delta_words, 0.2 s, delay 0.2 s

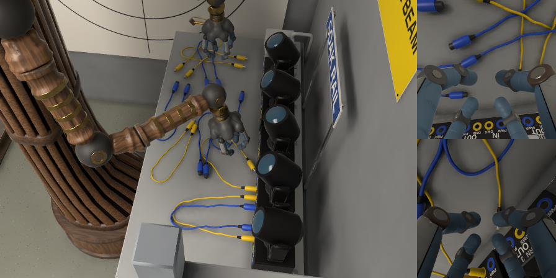R 115 1284 858, 29 96 -5, 90 -29 -34, 31, tips 0 -25 179, 26 0 179, 0 25 179, -26 0 179. L 67 1233 1308, 9 100 -3, -48 7 88, 43, tips 0 32 179, 31 0 178, 0 -31 178, -31 0 179. Base. Camera 1391, 1 82 57, 100 -2 0

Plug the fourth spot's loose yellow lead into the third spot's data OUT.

R right 14 down 2 near 28 ccw 8 tipright 7 close 1t500500500i500500499m500499499r500500500 L right 0 tipaway 0 close 1t500500500i500500500m500500500r499500500 B500500500
